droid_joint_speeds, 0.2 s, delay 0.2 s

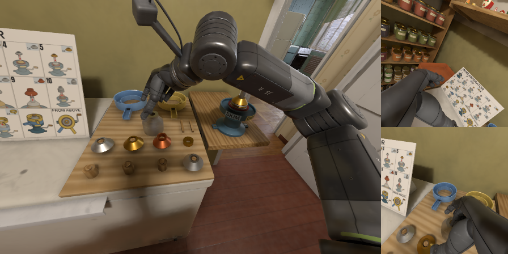R joints 123 39 -74 110 -101 73 -90, 545 -30 145, 3 55 -83, 100 -5 1, 49, tips 15 3 125, 15 90 126, 6 44 74, -10 40 66, -21 39 60. L joints 68 129 30 109 114 -94 112, 258 345 423, 82 -35 -46, -40 -92 -1, 96, tips 15 12 123, 21 -106 124, 4 -106 125, -13 -107 122, -28 -104 102. Torso joints 107. Base. Head -20 24. Camera 229 -31 329, 70 -31 -64, -33 -94 10

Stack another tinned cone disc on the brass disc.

[-0.13, -0.46, -0.17, -0.21, -0.18, -0.27, -0.01, 0.50, 0.000, 0.000, 0.000, 0.000, 0.000, 0.000, 0.000, 0.000, 0.000, 0.000, 0.000, 0.000, 0.000, 0.000, 0.000, 0.00, 0.00, 0.00, 0.00, 0.00, 0.00, 0.00, 0.00, 0.000, 0.000, 0.000, 0.000, 0.000, 0.000, 0.000, 0.000, 0.000, 0.000, 0.000, 0.000, 0.000, 0.000, 0.000, 0.001, 0.000, 0.000, 0.00, 0.00, 0.00]
